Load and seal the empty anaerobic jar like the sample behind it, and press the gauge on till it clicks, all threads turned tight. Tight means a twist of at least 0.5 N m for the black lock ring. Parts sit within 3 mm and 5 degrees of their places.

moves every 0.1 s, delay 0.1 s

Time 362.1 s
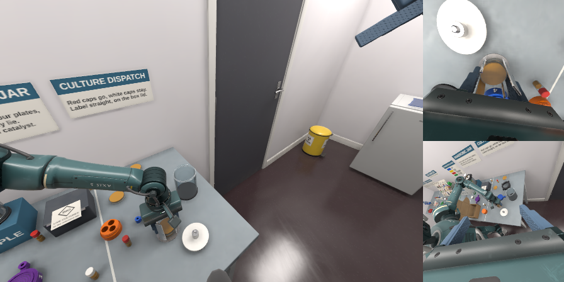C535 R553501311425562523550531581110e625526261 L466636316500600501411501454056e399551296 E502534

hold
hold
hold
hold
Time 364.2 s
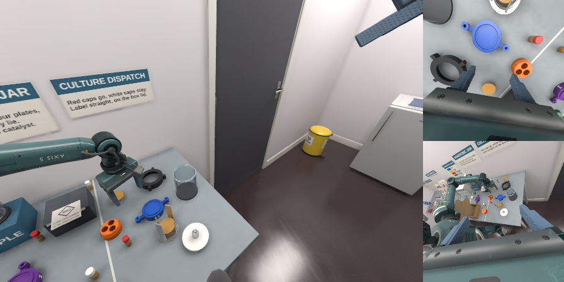C535 R553501311425562523550531581110e625525261 L428621338500600500448500414076e383544281 E502534

L461512522501484500500e502504503
L464510520501485500500e503502504
L472508515500488501500
L481506510500492501500
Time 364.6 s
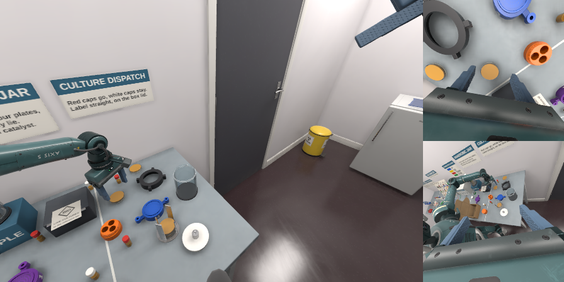C535 R553501311425562523550531581110e625526261 L411627348500600500471500404076e384547282 E502534

L489503506501496500500
hold
hold
hold
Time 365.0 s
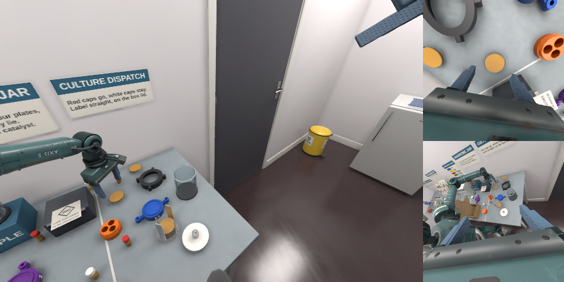C535 R553501311425562523550531581110e625526261 L405628351500600500479500402076e384548283 E502534

hold
hold
L503509499
L505519498499500501500
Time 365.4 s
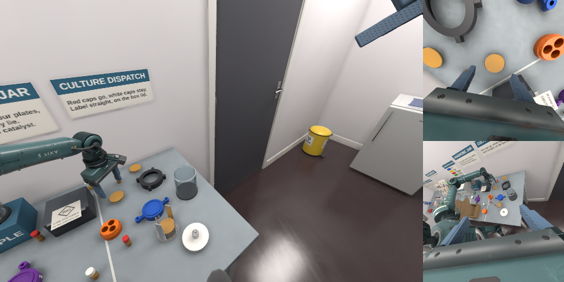C535 R553501311425562523550531581110e625526261 L405628351500600500479500402076e384548283 E502534

L504524498
L501523499500500500500
L500519499
L500514500
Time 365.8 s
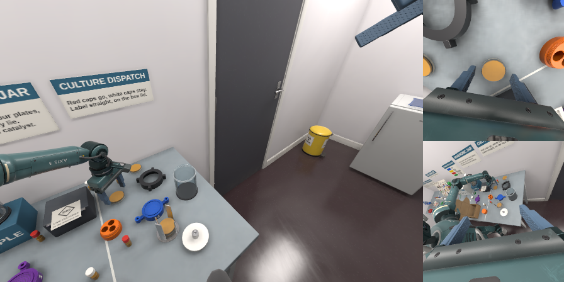C535 R553501311425562523550531581110e625526261 L407638350500600499479499402076e386551284 E502534

L500507501
L500502500
hold
hold
L500500500500500500477
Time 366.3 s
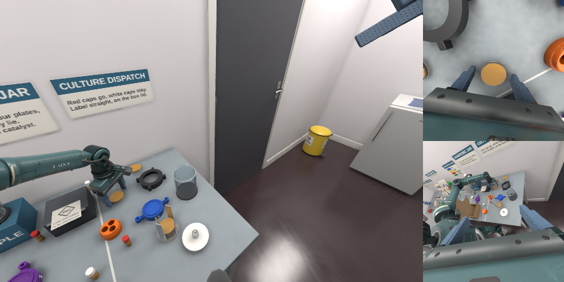C535 R553501311425562523550531581110e625526261 L407641350500600500479500402076e387553285 E502534

hold
hold
hold
hold
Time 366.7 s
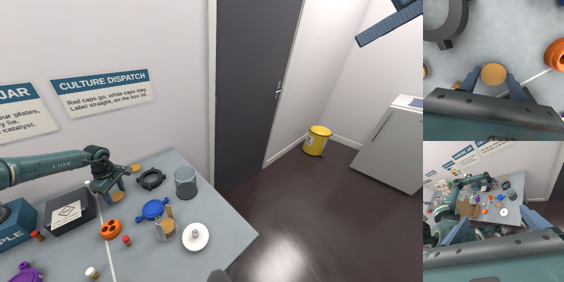C535 R553501311425562523550531581110e625526261 L407641350500600500479499402057e387553285 E502534

hold
L500498500
L500487500500500500496
L501475500
L505464498500498500500
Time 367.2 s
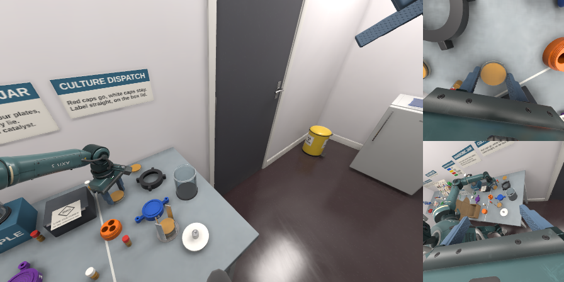C535 R553501311425562523550531581110e625526261 L407639350500600500479500402057e386552284 E502534

L511459496500496500500
L524465490500491500500
Re500500500 L537475484499486500500e498486498
L542480481500483500500e501487501
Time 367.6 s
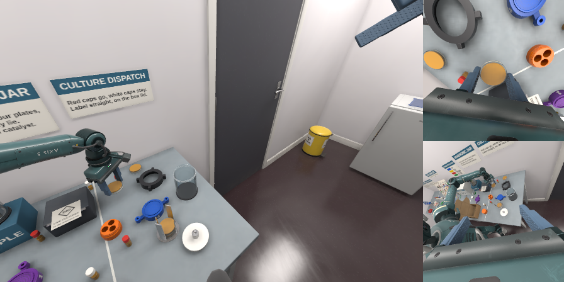C535 R553501311425562523550531581110e625526261 L412623348500600500486500401057e383546281 E502534

L542480479500482500500
L542481476500482500500
L541483476500483499500
L542485475500483499500
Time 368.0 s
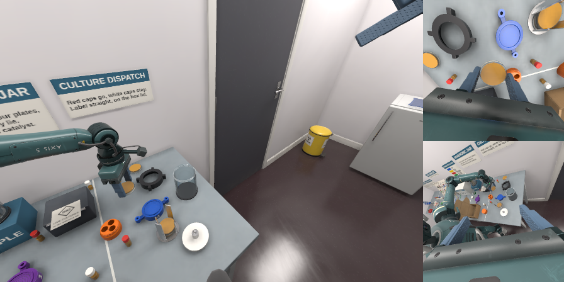C535 R553501311425562523550531581110e625525261 L430614338499600500512500401057e383541281 E502534

L543488474500482500500
L543492474499482500500
L543495474500482499500
L541500475500483500500e517495517
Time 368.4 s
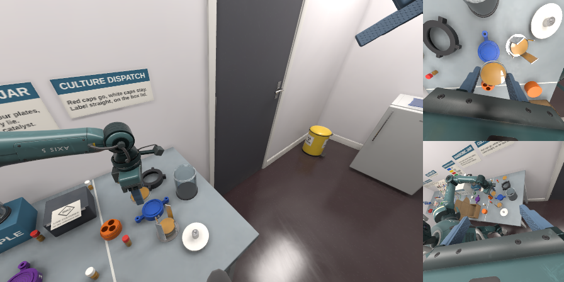C535 R553501311425562523550531581110e625525261 L448609326499600500537500407057e387539285 E502534

L538505477500485500500e521495519
L528510484500489500500e516501515
L515513492500494499500
L506509497
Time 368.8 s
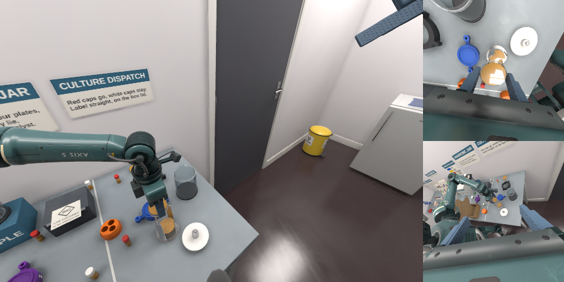C535 R553501311425562523550531581110e625526261 L463611317499600500556501417057e394538292 E502534

L501503499500499500500
hold
hold
hold
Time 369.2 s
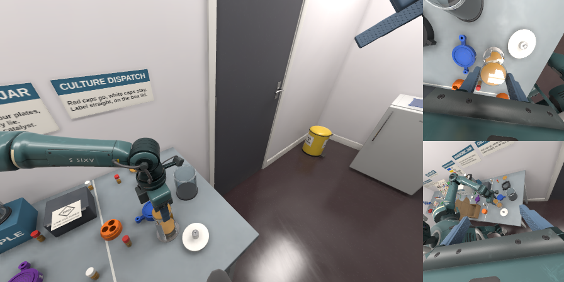C535 R553501311425562523550531581110e625526261 L465613316500600500558501418057e395539293 E502534

hold
L500505500
L500511500
L501520500
L501527500
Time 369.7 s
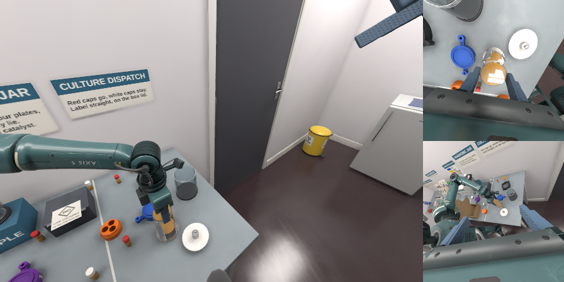C535 R553501311425562523550531581110e625526261 L465617316500600500558501418057e396540294 E502534

L500532500
L500533500
L500525499
L500514500
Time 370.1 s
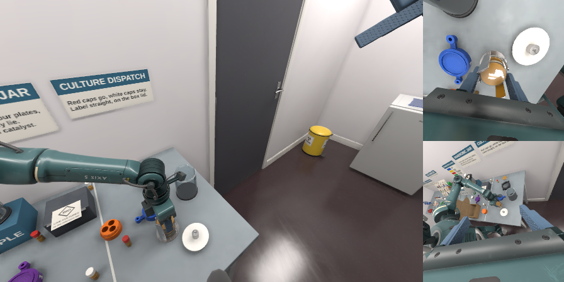C535 R553501311425562523550531581110e625526261 L465630316500600500558500418057e398547295 E502534

L500506500
L500502500
hold
hold
L500500500500500500519
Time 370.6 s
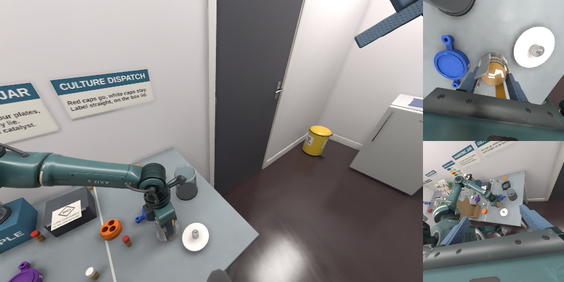C535 R553501311425562523550531581110e625526261 L465633316500600500558500418057e398549295 E502534

hold
hold
hold
hold
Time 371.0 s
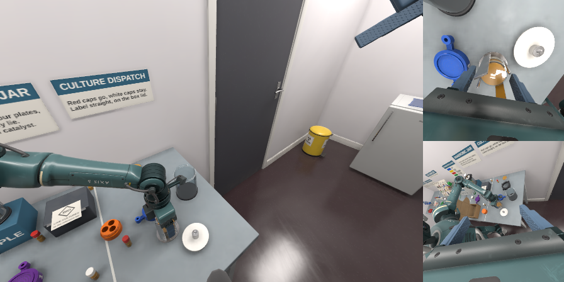C535 R553501311425562523550531581110e625526261 L465633316500600500558500418076e398549295 E502534

hold
L500492500
L500479500e498487499
L500465501e495479496
L499454502
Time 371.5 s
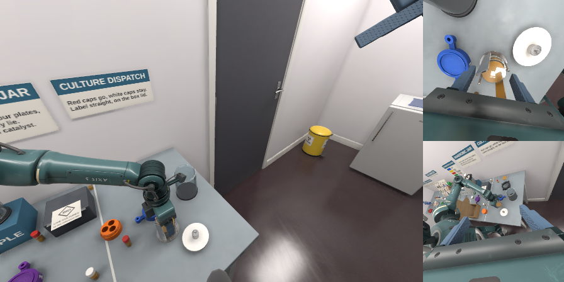C535 R553501311425562523550531581110e625526261 L465627316500600500558500418076e397544295 E502534

L493456511502497499500
L481471526505491497500
L472486538507487496500
L467497544509486495500
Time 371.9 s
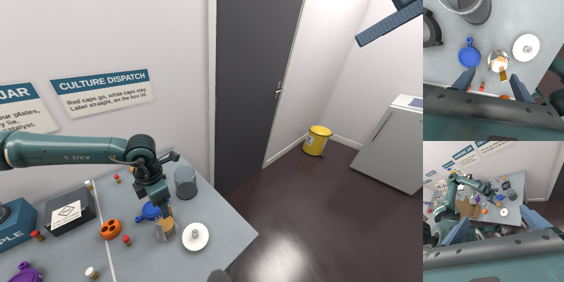C535 R553501311425562523550531581110e625526261 L461611321502600504563502422076e392539291 E502534

L466503545509486495500
L466506544509486496500e490505490
L466507545510486496500e493503492
L466509545510486495500
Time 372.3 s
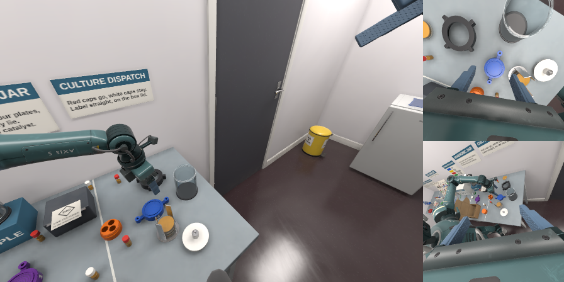C535 R553501311425562523550531581110e625526261 L448612341507598518578506438076e386541285 E502534

L466510544510485495500
L466511544510485496500
L467513544510486496500
L467514544510486495500
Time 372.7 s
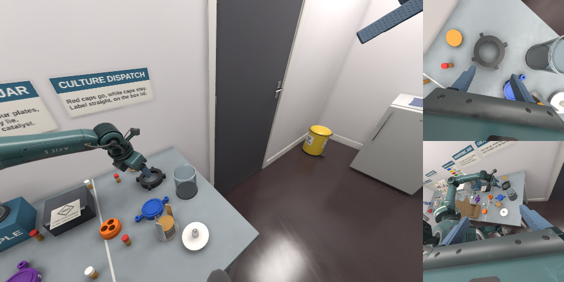C535 R553500311425562523550531581110e624525262 L432615363508593535591507459076e386545284 E502534

L467515543510485495500
L468516543510485496500
L470515542510486496500
L472513539509488496500e517512514
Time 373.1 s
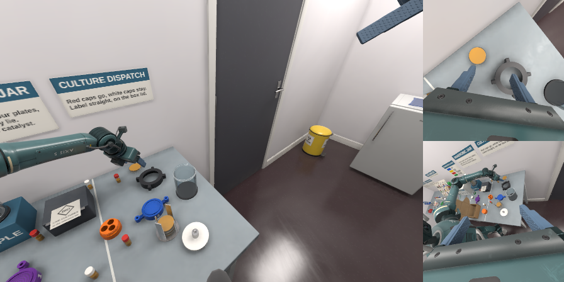C535 R553500311425562523550531581110e624525262 L419621380507588547598504479076e388549287 E502534

L478510531507490497500e517511514
L486506521505493498500
L494504511503496499500
L498501505
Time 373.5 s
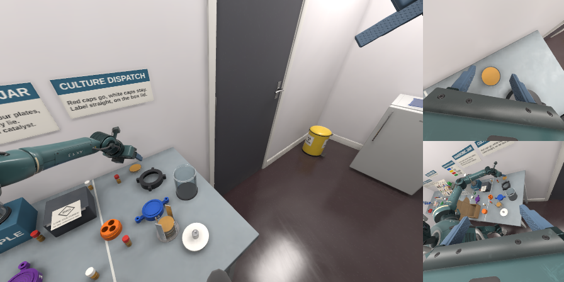C535 R553501311425562523550531581110e625526261 L410626393503582556600500494076e395555292 E502534

hold
hold
hold
hold
L502509499
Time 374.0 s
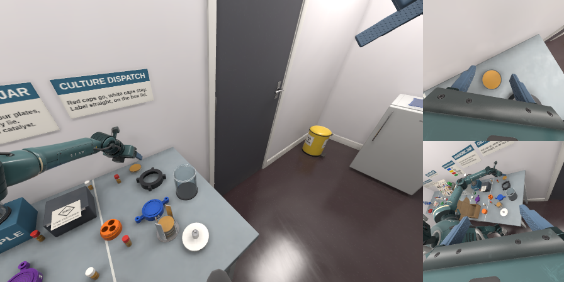C535 R553501311425562523550531581110e625526261 L409626394503582558600500495076e396556293 E502534

L503518498
L502524498
L501526499
L502521499
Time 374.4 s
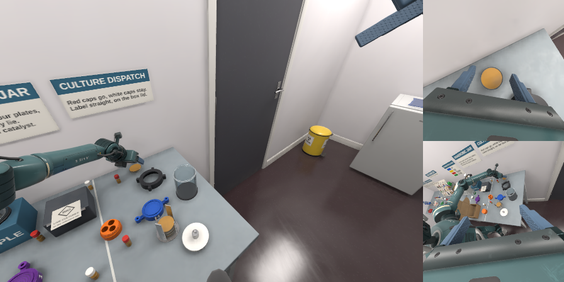C535 R553501311425562523550531581110e625526261 L410634394503582558600500495076e397559293 E502534

L500514499
L500506500
L500502500
hold
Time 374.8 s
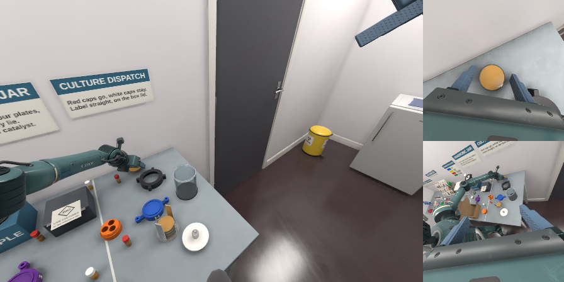C535 R553501311425562523550531581110e625525261 L411639394503582558600500495076e399563294 E502534

hold
L500500500500500500477
hold
hold
hold
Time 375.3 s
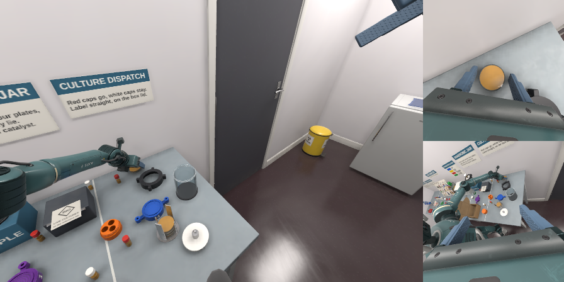C535 R553501311425562523550531581110e625526261 L410639394503582558600500495064e400563294 E502534

hold
hold
L500498500
L500487500
L500474498
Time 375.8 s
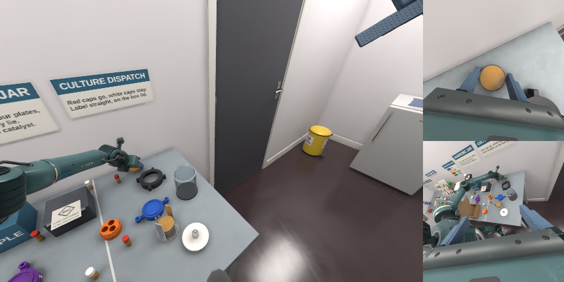C535 R553501311425562523550531581110e625526261 L410639394503582558600500495057e399563294 E502534

L503465490500499499500
L506465478500497499500
L510478465500495500500
L513492454499494500500
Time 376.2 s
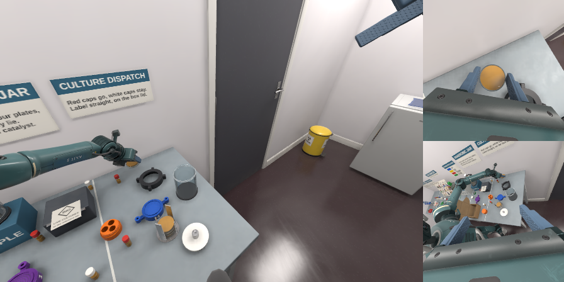C535 R553501311425562523550531581110e625526261 L411626389502582558600500497057e391554289 E502534

L514500449499494500500
L514500449500494499500e479495473
L515501448500493499500e482498474
L515501448500493500500e485500476
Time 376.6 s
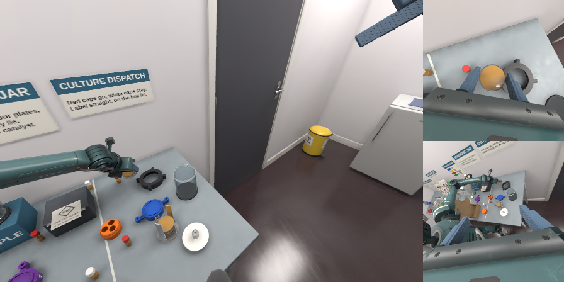C535 R553501311425562523550531581110e625526261 L417624368497582558600500506057e380550277 E502534

L514503449499494500500e489502480
L513509453499494500500e492503485
L508523468499496500500
L504534484500498500500
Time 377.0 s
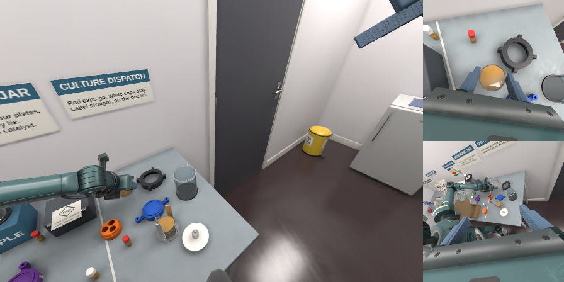C535 R553501311425562523550531581110e625526261 L422625346491582557599499516057e375551269 E502534

L502531494
L500519499
L500509500
hold
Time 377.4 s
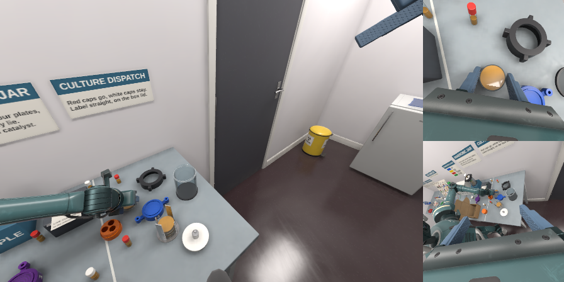C535 R553501311425562523550531581110e625526261 L423637342490582557598499518057e376556270 E502534

hold
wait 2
L500501500
L500503500
L500505500
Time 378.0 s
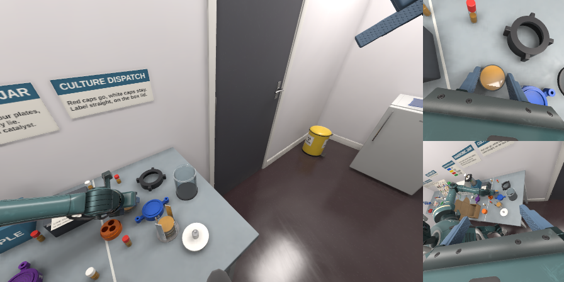C535 R553501311425562523550531581110e625526261 L423638342490582557598499518057e377556270 E502534

L500505500
L500505500
L500505500
L500500500
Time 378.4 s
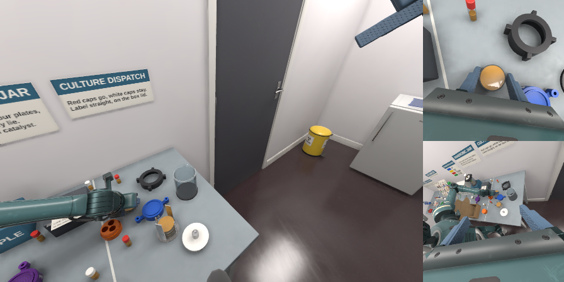C534 R553501311425562523550531581110e625526261 L423640342490581557598500518057e377557271 E502534

hold
hold
hold
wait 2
L500500500500500500519
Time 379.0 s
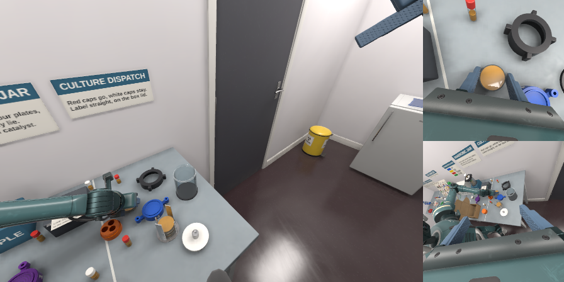C535 R553501311425562523550531581110e625526261 L423639342490582557598499518057e377557270 E502534

hold
hold
hold
L500497500
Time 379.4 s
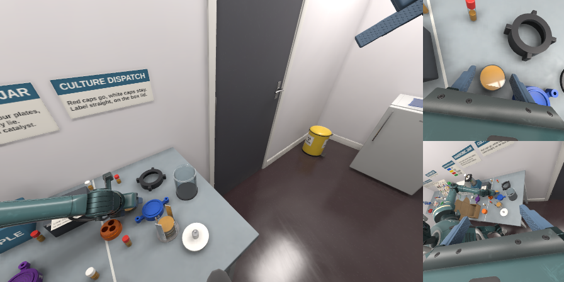C535 R553501311425562523550531581110e625526261 L423639342490582557598499518076e377557270 E502534

L500487500
L500477500498500500500
L500476499494500499500
L501481499489500498500
